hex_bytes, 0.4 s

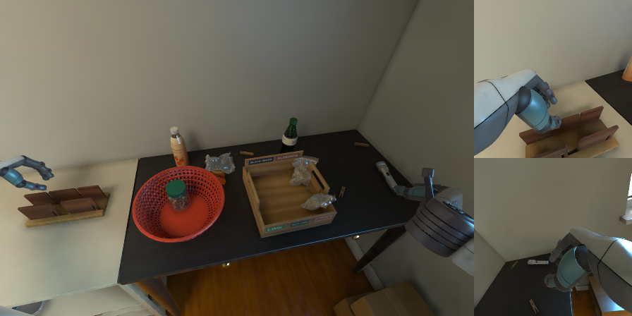R 505 504 389, 1 63 77, 100 0 -1, 34, tips 21 31 154, 30 85 154, 6 85 154. L -721 621 521, 40 90 15, 18 8 -98, 31, tips 21 -32 153, 30 -84 154, 6 -84 154. Base. Head 12 44. Camera 1528, 0 69 72, 100 0 0

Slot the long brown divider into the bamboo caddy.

800800800800800800B6B8008008008008008008008008007E87F980C800800800BB8800800800800800800800800800800800800800800
